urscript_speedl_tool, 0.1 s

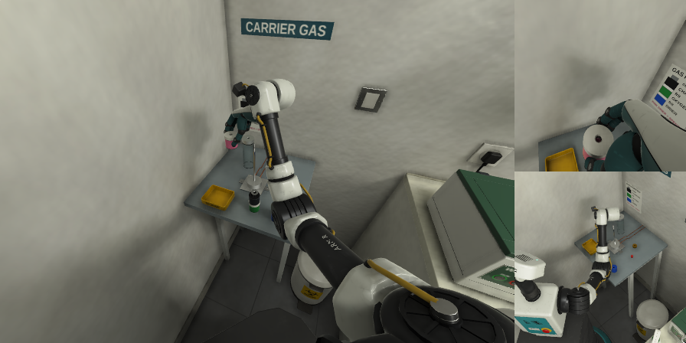R -82 348 550, -41 89 -21, -45 0 89, 34, tips 16 21 124, 24 70 125, 6 71 125, -11 42 56, -22 42 51. Base. Head -25 40. Camera 618, 1 67 74, 100 -1 0

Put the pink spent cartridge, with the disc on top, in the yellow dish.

speedl(in_tool([-0.033, -0.003, 0.233, 0.14, 0.03, -0.27]), a=5)
rq_move(204)
set_thumb([0.000, 0.000, 0.000])
set_index([0.000, 0.000, 0.000])
set_middle([0.000, 0.000, 0.000])
set_ring([0.000, 0.000, 0.000])
set_little([0.000, 0.000, 0.000])
set_base([0.000, 0.000, 0.00])
set_head([0.00, 0.00])
